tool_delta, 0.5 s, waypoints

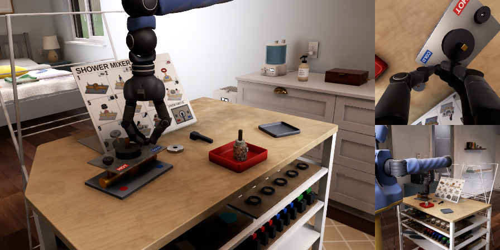R -126 329 843, -3 100 1, -100 -3 4, 12, tips 0 -18 176, 15 16 177, -15 17 178. Camera 420, -1 33 94, 100 4 0

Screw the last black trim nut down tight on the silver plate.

R500500500500499538489t500512495i500490496m500491497
